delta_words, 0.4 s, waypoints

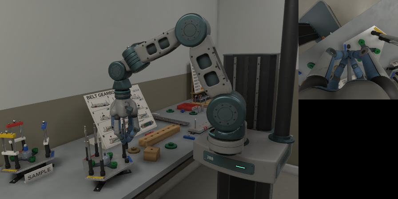R -103 334 842, 1 100 0, -90 0 44, 6, tips 0 -12 156, 13 0 157, 0 13 156, -12 0 157. Base. Camera 492, -1 22 98, 100 4 0

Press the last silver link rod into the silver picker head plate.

R left 3 down 21 away 2 tipaway 0 close 6t500525482i459500465m500460466r541500464 B500500500
